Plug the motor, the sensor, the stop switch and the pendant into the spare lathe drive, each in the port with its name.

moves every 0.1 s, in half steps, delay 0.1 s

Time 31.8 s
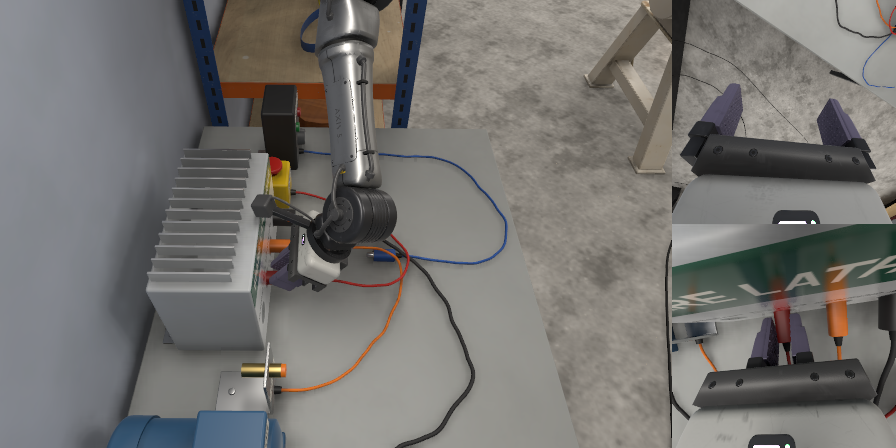C552 R481658351438579500500500600018e508572415 L613568283469595489469501595094e707534305

R504500501500500500500
hold
hold
R504500499500500500512
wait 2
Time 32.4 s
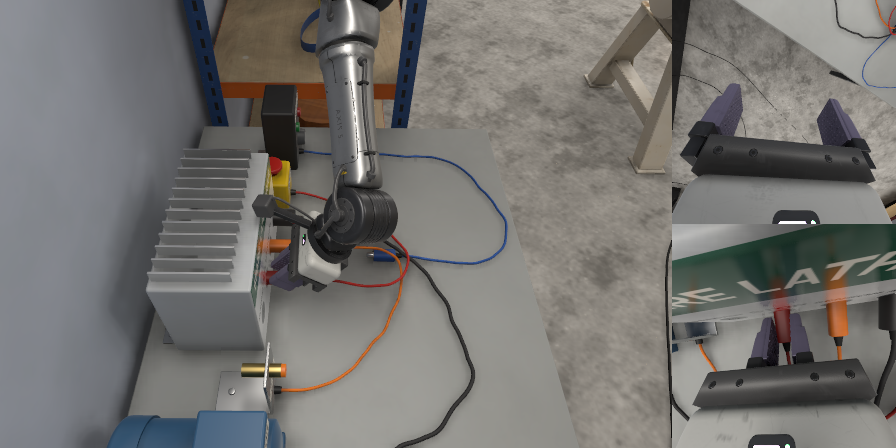C552 R481658351438578500500500600018e508572415 L613568283469595489469501595094e707534305

hold
hold
R500500502
R502496502
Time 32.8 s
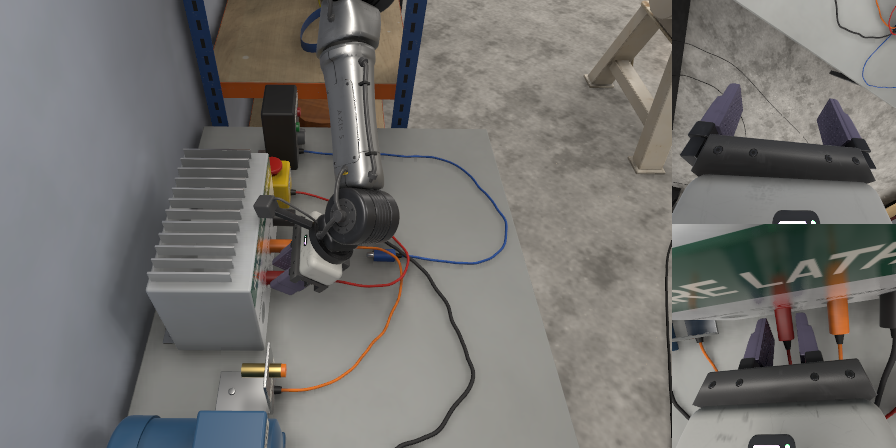C552 R481658351438578500500500600030e508572415 L613568283469595489469501595094e707534305

R508474501
R517452505
R536444527498506500500
R553452554500512500500
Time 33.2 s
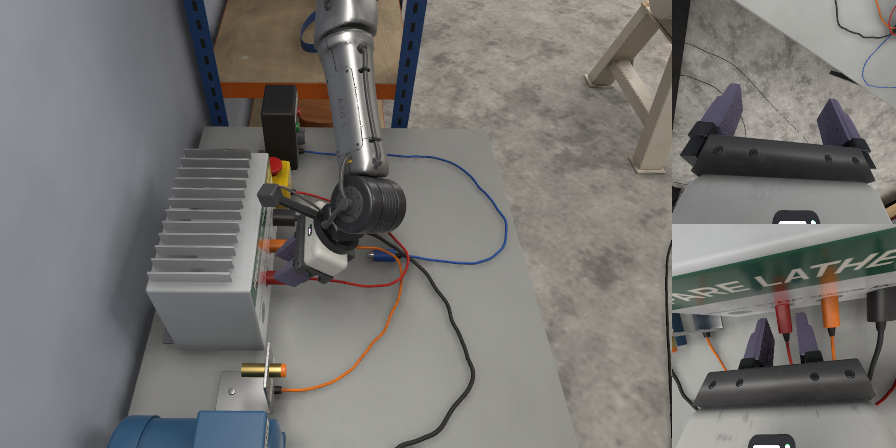C552 R485650353438578501502500600030e506568420 L613568283469595489469501595094e707534305

R563474580500518500500
R563496592500520500500e535498567 L500500500
R566510599500522500500
R568514599500522500500
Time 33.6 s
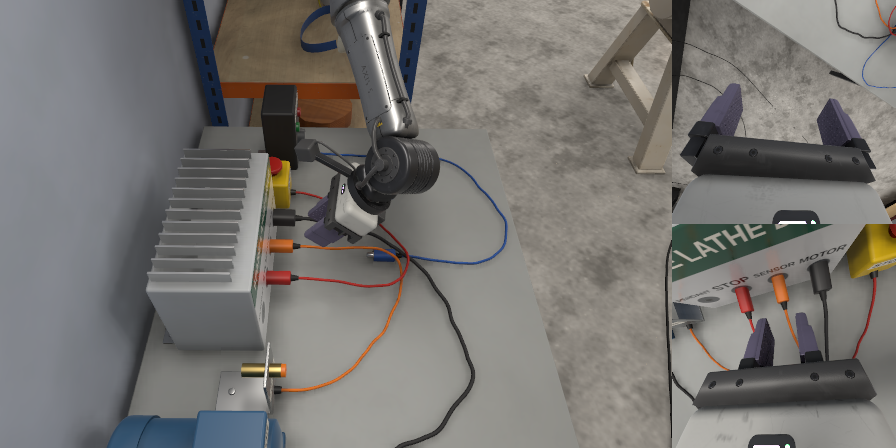C552 R498648371439578509515500599030e511567433 L613568283469595489469501595094e707534305

R564512597500522500500
R562510594502522500500
R553510580502518500500
R542510560500514500500
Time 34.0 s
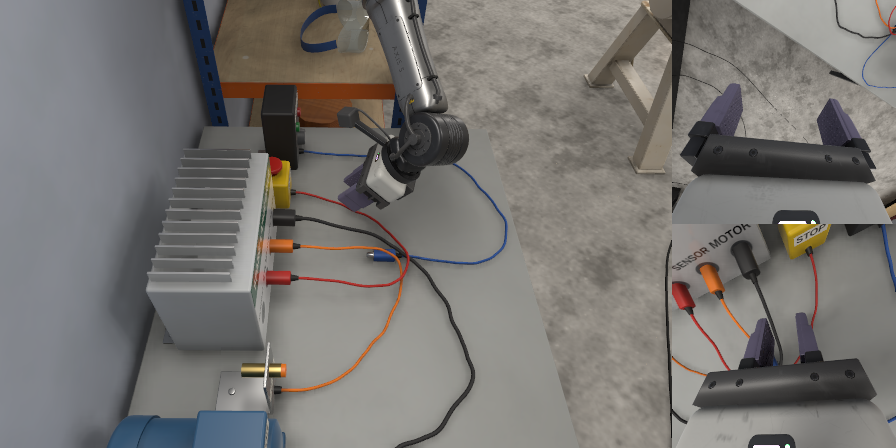C552 R510650389440578518529500596030e520566445 L613568283469595489469501595094e707534305

R522514534
R508520514
R500522500
R498518498
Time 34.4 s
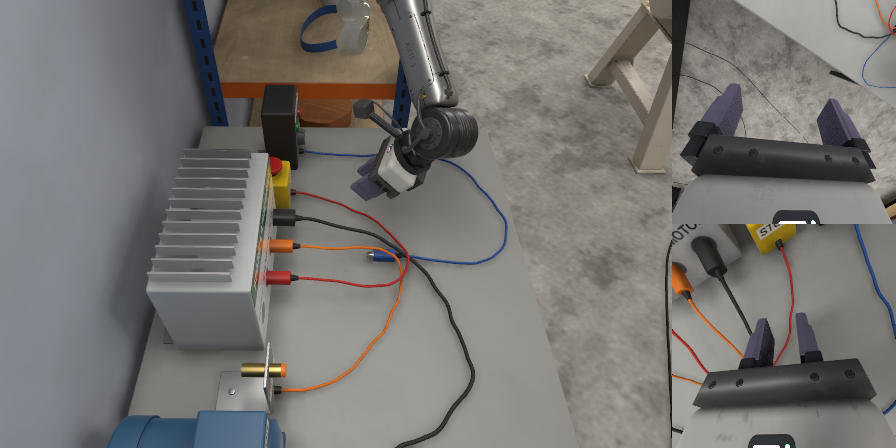C552 R513654394441578520532500595030e523567446 L613568283469595489469501595094e707534305

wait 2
R500500500
hold
R502498502
R506484511
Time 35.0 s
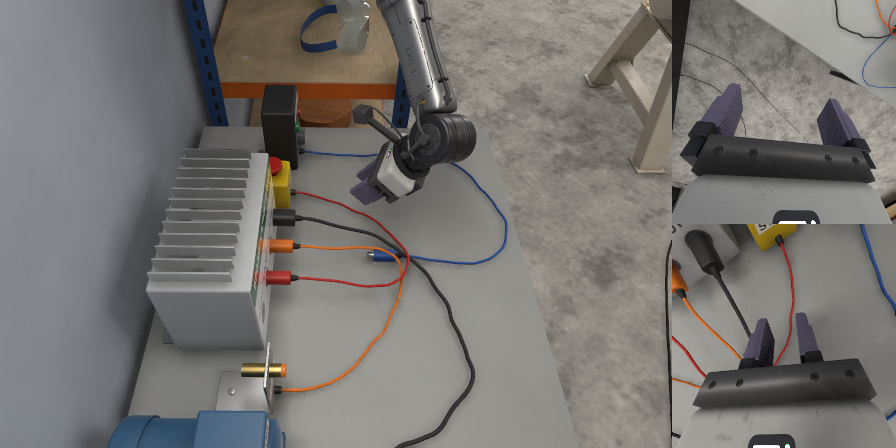C552 R513655394441578520532500595030e524567446 L613568283469595489469501595094e707534305

R512474524
R523478551500502500500
R534490573
R542498585
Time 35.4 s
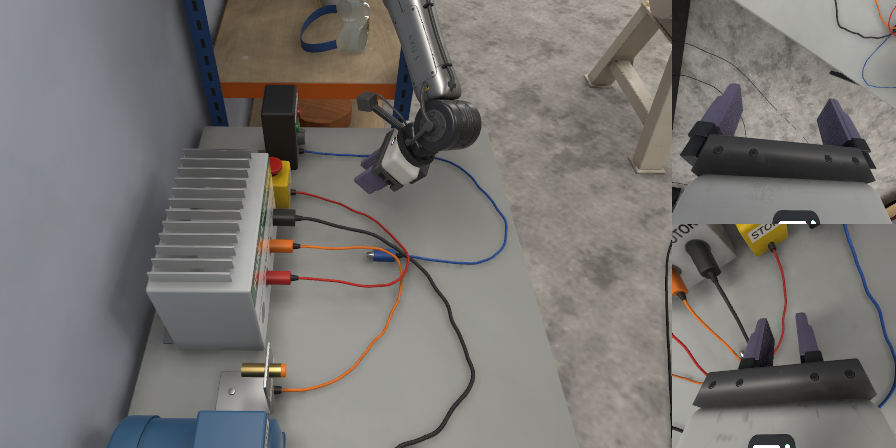C552 R516651401441578520533500594030e525562453 L613568283469595489469501595094e707534305

R540498582
R500500502500500500500
hold
L500502502
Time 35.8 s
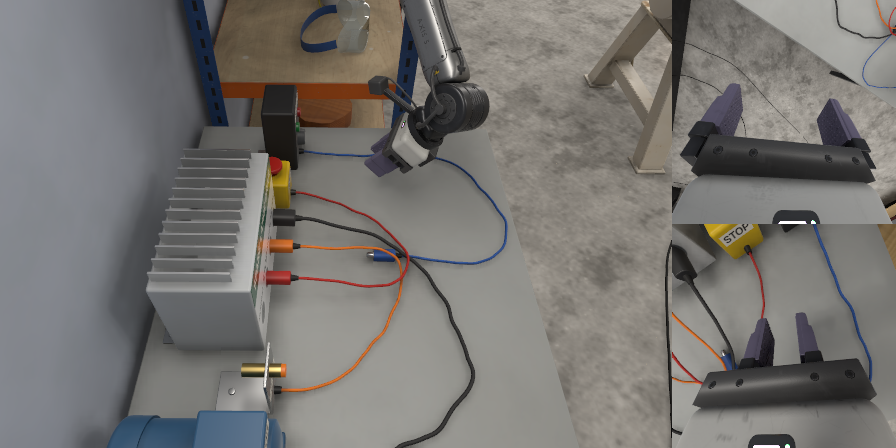C552 R520651406441578520533501595030e526560455 L613568283469595489469501595094e707534305

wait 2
R500500498
R504500476500494500500
R507500446500486500500
R511500415500480500500
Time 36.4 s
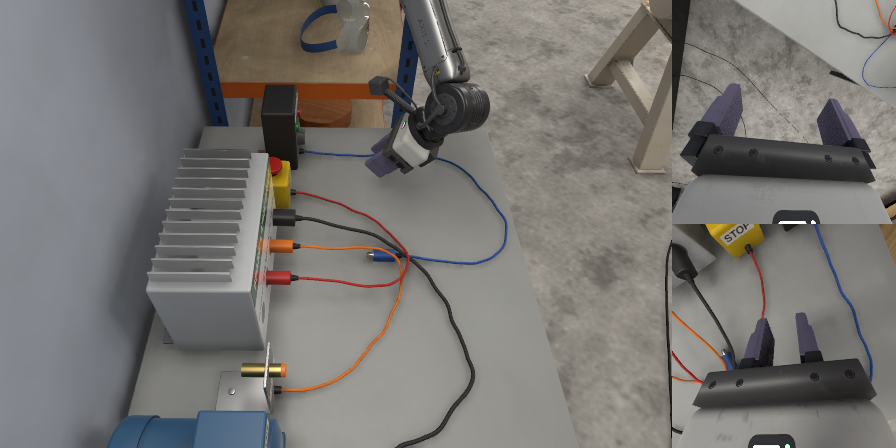C552 R520651404441579518530501595030e526563453 L613569283469595489469501595094e706534305

R513498395502476500500
R516498389502472500500
R516500389500472500500
R514500407500478500500
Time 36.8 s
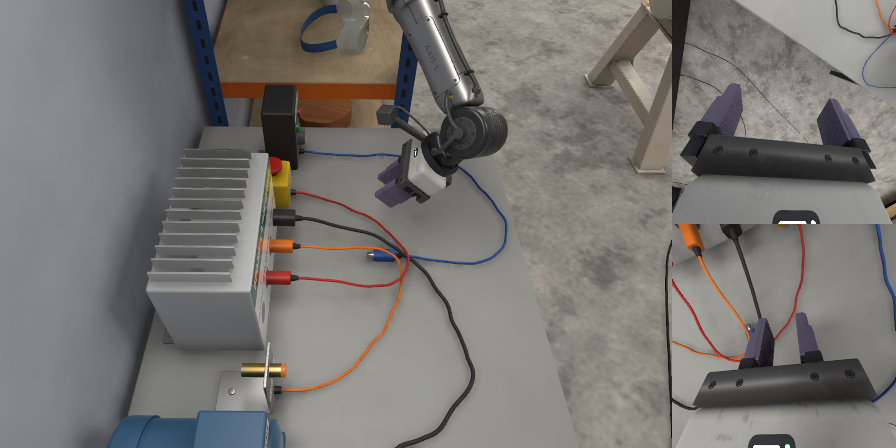C552 R523651383438578508513500599030e523572440 L613568283469595489469501595094e707534305

R511502427500484500500
R507510461500490500500
R500518486
R500520500
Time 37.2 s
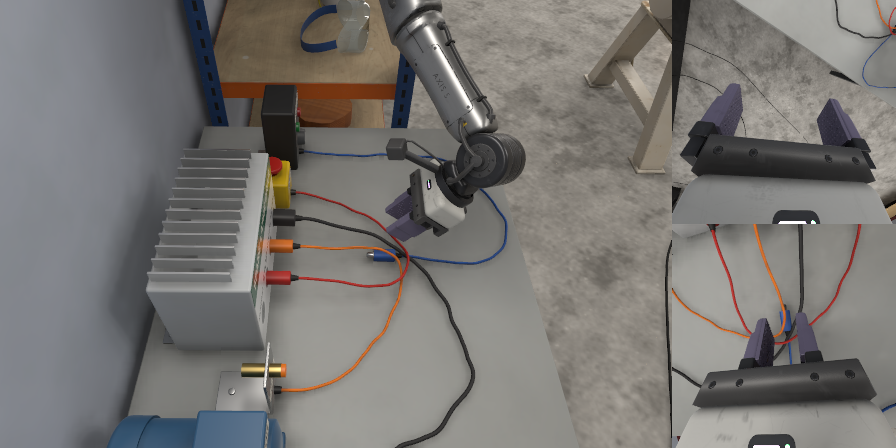C552 R525652370438578502503500600030e524576433 L613568283469595489469501595094e707534305

R500518500
hold
hold
hold
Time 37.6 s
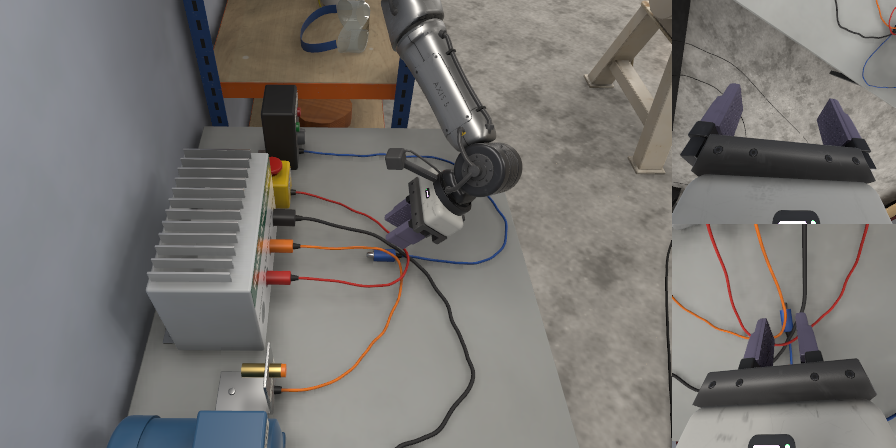C552 R525655370438578502503500600030e524577433 L613568283469595489469501595094e707534305

R485502503500500500477
R470506507
R460506509
R462506509
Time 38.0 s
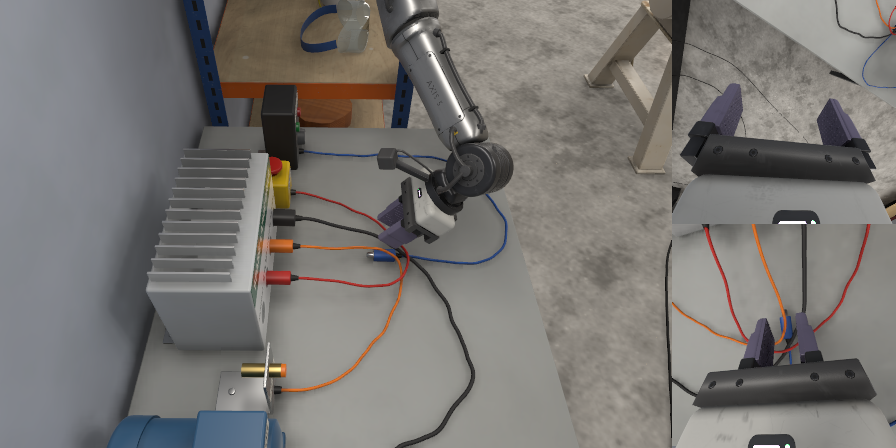C552 R520656371438578502502500600026e522575433 L613568283469595489469501595094e707534305

R464506510
R462506509
R464508508500500498500
R464510508
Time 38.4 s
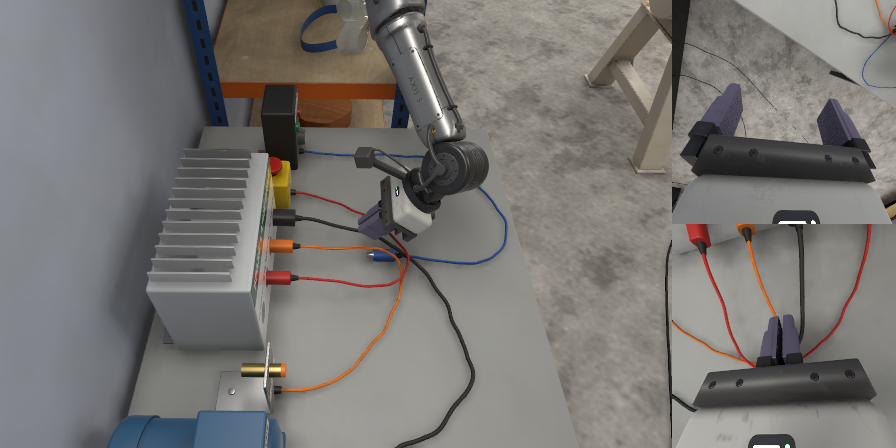C552 R513657373438578502503500600003e518572433 L613568283469595489469501595094e707534305

R471520505
R481534505
R494546501
R499548496
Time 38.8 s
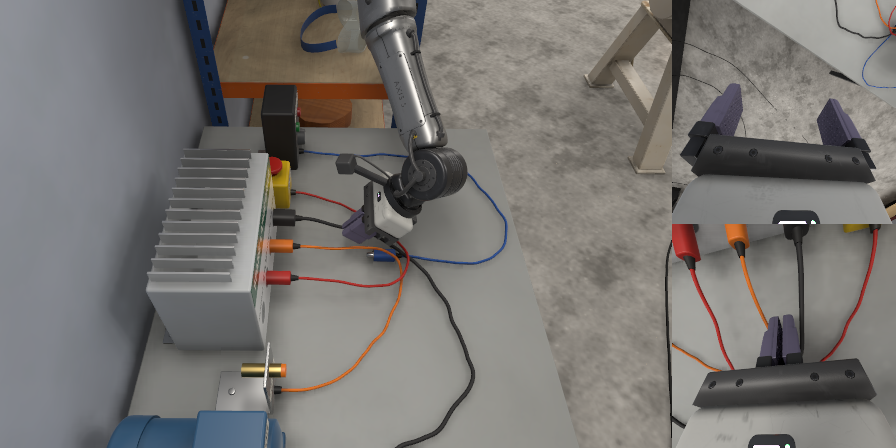C552 R508663374438579502503500600003e518573432 L613568283469595489469501595094e707534305

R501538484
R500526476500500500525
R502514480
hold
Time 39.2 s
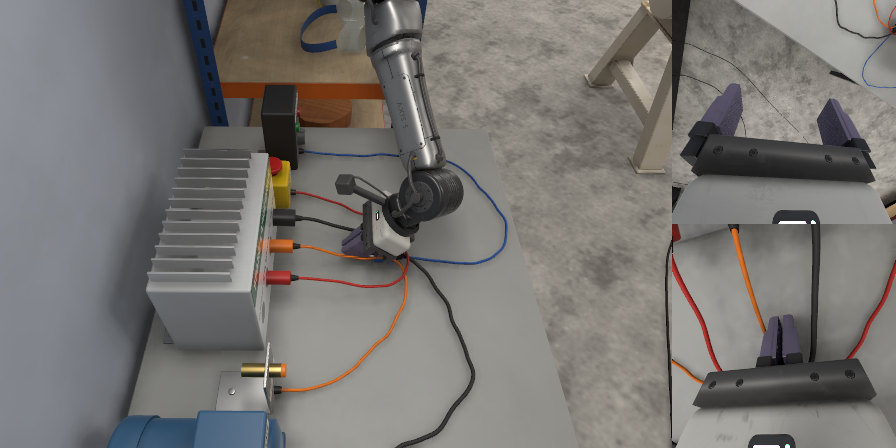C552 R508670370438579502503500600003e521578427 L613568283469595489469501595094e707534305

hold
hold
hold
hold
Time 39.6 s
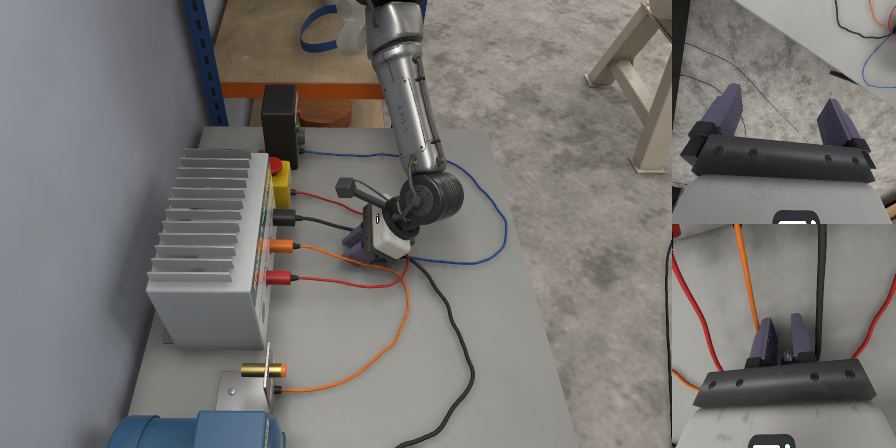C552 R508670370438579502503500600028e521578427 L613568283469595489469501595094e707534305

hold
R502500500
R514500500
R529500499
R539502499
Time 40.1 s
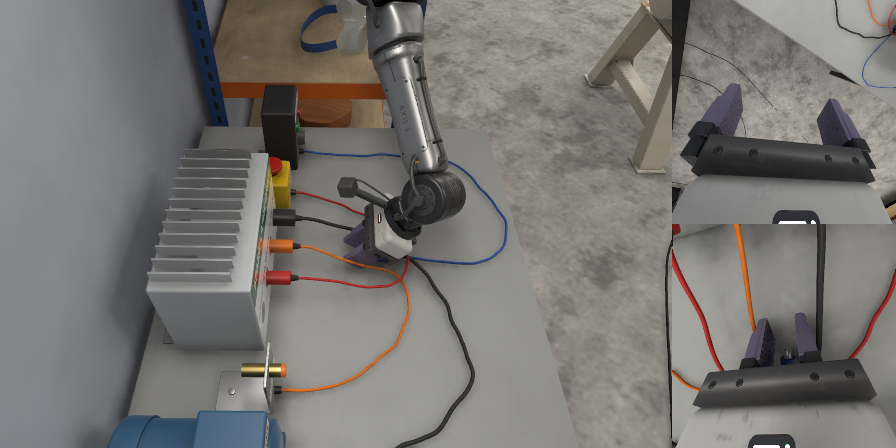C552 R511669370438578502503500600028e522578427 L613568283469595489469501595094e707534305

R541502497
R541502499
R541500499
R539500499
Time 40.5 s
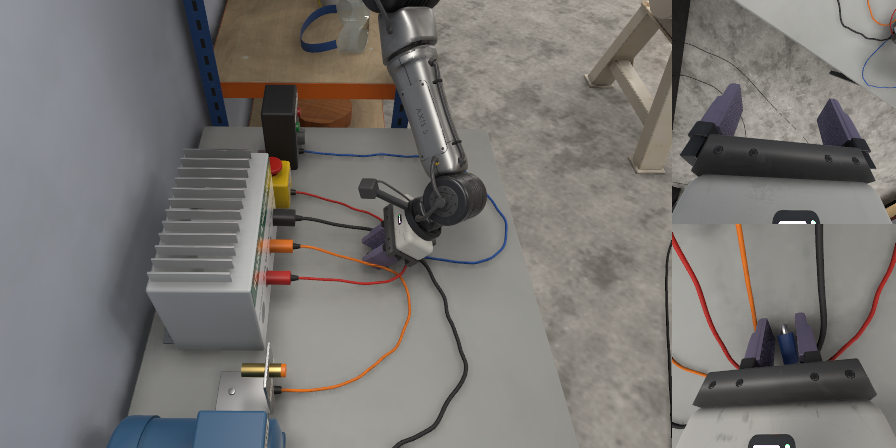C552 R519670370438579502502500600028e526581428 L613568283469595489469501595094e707534305

R533500500
R520500500
hold
hold
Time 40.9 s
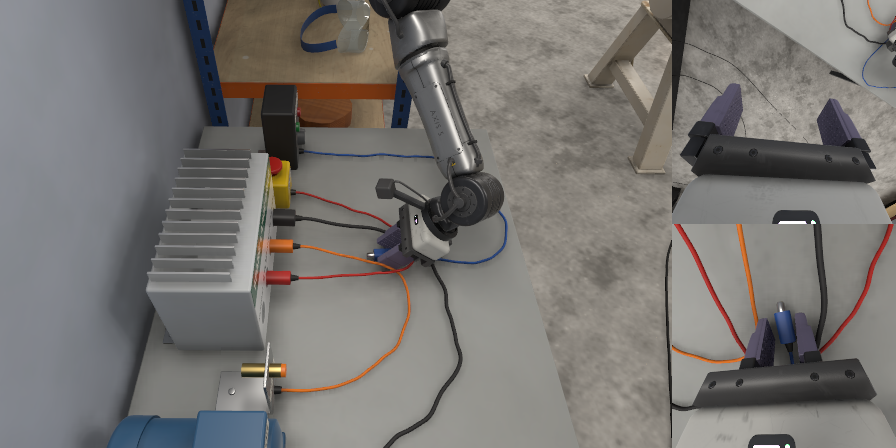C552 R523670370438578502503500600028e529582428 L613568283469595489469501595094e707534305

R502502500500500500490
R502502500500500500490
R502500500500500500490
hold
R500500500500500500478
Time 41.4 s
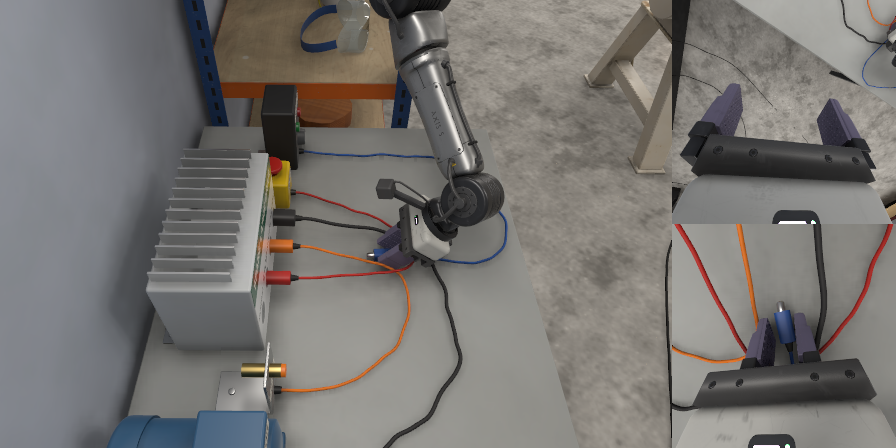C552 R523670370438578502503500600019e529582428 L613568283469595489469501595094e707534305

hold
R500500500
hold
hold
